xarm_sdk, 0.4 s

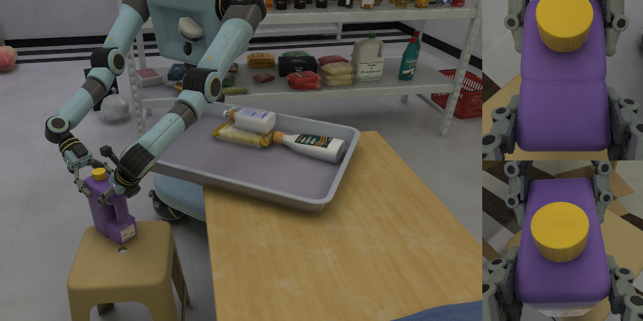R 644 106 604, 7 81 -58, 100 -9 0, 73. L 650 167 601, -7 -62 -78, -99 12 -1, 73. Camera 1231 1006 1311, -70 -48 -52, -56 83 0
right.set_servo_cartesian([644.1, 105.8, 603.7, -179.8, -54.6, 84.7])
right.set_gripper_position(598)
left.set_servo_cartesian([650.3, 167.3, 600.6, -179.3, -38.7, -97.3])
left.set_gripper_position(595)

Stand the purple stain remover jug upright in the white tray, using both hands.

right.set_servo_cartesian([644.2, 104.9, 619.5, -179.7, -54.5, 84.6])
right.set_gripper_position(520)
left.set_servo_cartesian([649.9, 166.2, 615.9, -179.5, -38.6, -97.4])
left.set_gripper_position(531)
